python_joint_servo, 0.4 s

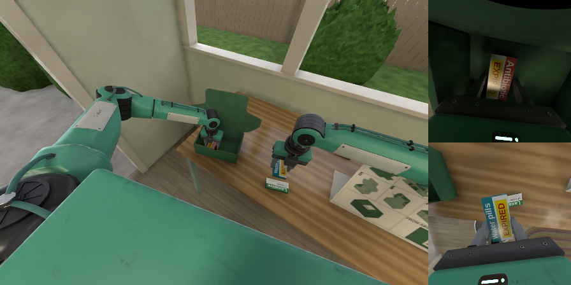R joints 80 39 -90 120 80 -89 79, 466 -126 184, 0 0 -100, 4 -100 0, 49. L joints 76 39 -106 92 77 -66 59, 584 208 18, 0 0 -100, 3 -100 0, 62. Torso joints 681. Base. Camera 125 24 685, 57 21 -79, 35 -94 0
right.servo_j([1.393, 0.684, -1.563, 2.101, 1.399, -1.550, 1.378])
right.gripper.move(0.049)
left.servo_j([1.332, 0.673, -1.845, 1.609, 1.348, -1.159, 1.035])
left.gripper.move(0.062)
torso.move(0.681)
base.move(0.000, 0.000, 0.000)

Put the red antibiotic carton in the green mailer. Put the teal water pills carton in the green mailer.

right.servo_j([1.379, 0.401, -1.584, 1.826, 1.374, -1.530, 1.390])
right.gripper.move(0.046)
left.servo_j([1.381, 0.704, -1.827, 1.669, 1.369, -1.202, 1.051])
left.gripper.move(0.063)
torso.move(0.680)
